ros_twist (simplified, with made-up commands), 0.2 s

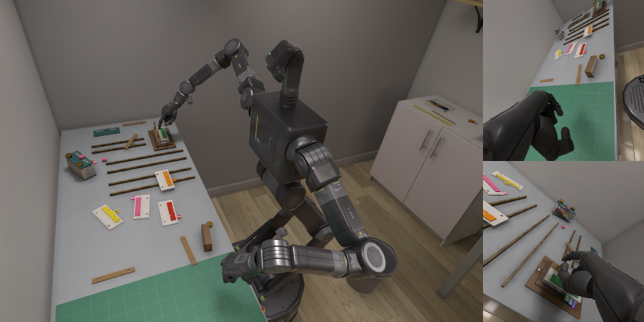R 303 -594 932, 0 0 -100, 100 -1 0, 0, tips 32 75 99, 28 110 121, 5 40 64, -10 38 59, -22 37 55. L 328 380 966, 0 0 -100, -64 77 1, 13, tips 17 -27 106, 17 -67 108, 6 -43 74, -10 -40 66, -21 -39 60. Base. Camera 576 853 1811, -35 -72 -61, -92 39 6

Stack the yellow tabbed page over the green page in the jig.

right_twist: {linear: {x: 0.000, y: 0.000, z: 0.000}, angular: {x: 0.00, y: 0.00, z: 0.00}}
right_gripper: {position: 0.044}
right_thumb: {thumb_x: -0.050, thumb_y: -0.296, thumb_z: 0.086}
right_index: {index_x: -0.042, index_y: -0.015, index_z: 0.006}
right_middle: {middle_x: 0.005, middle_y: 0.006, middle_z: 0.027}
right_ring: {ring_x: 0.000, ring_y: 0.004, ring_z: 0.025}
right_little: {little_x: -0.002, little_y: 0.005, little_z: 0.016}
left_twist: {linear: {x: 0.000, y: 0.000, z: 0.000}, angular: {x: 0.00, y: 0.00, z: 0.00}}
left_gripper: {position: 0.013}
left_thumb: {thumb_x: 0.000, thumb_y: 0.000, thumb_z: 0.000}
left_index: {index_x: 0.000, index_y: 0.000, index_z: 0.000}
left_middle: {middle_x: 0.000, middle_y: 0.000, middle_z: 0.000}
left_ring: {ring_x: 0.000, ring_y: 0.000, ring_z: 0.000}
left_little: {little_x: 0.000, little_y: 0.000, little_z: 0.000}
cmd_vel: {linear: {x: 0.000, y: 0.000}, angular: {z: 0.00}}
